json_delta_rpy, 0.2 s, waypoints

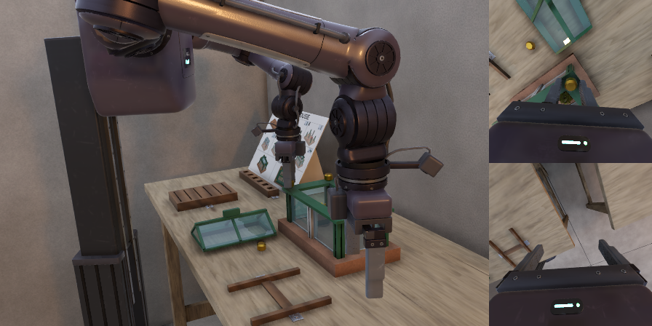R 427 -440 1072, 0 0 -100, 4 -100 0, 110. L 355 198 994, 0 0 -100, 29 96 0, 35. Base. Camera 308 -1023 1391, -6 96 -27, 100 4 -7

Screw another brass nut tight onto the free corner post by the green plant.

{"right": {"position": {"x": -0.1, "y": 0.5, "z": 0.3}, "rotation": {"roll": 0.2, "pitch": 0.0, "yaw": 0.0}}, "left": {"position": {"x": 0.7, "y": -0.2, "z": 0.3}, "rotation": {"roll": 0.1, "pitch": 0.0, "yaw": 16.5}, "grip": 0.19}, "base": {"forward": -0.4, "left": 0.1, "turn_left": 0.0}}
